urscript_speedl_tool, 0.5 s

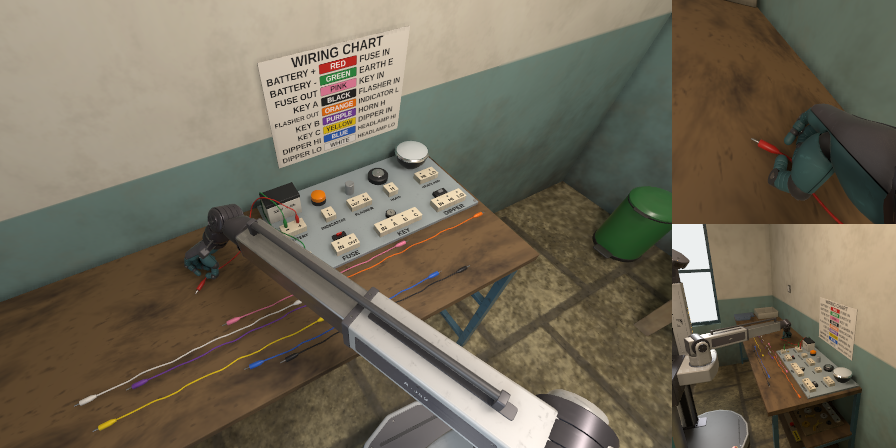R -403 824 509, 2 94 -34, -95 13 30, 4, tips 18 31 104, 18 64 105, 6 36 87, -9 32 78, -18 32 70. Base. Camera 841, -2 76 65, 100 3 0

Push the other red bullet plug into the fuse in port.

speedl(in_tool([0.014, 0.011, 0.063, -0.07, 0.01, 0.00]), a=5)
rq_move(244)
set_thumb([0.001, 0.003, 0.000])
set_index([0.000, 0.000, 0.000])
set_middle([0.000, 0.000, 0.000])
set_ring([0.000, 0.000, 0.000])
set_little([0.000, 0.000, 0.000])
set_base([0.000, 0.000, 0.000])
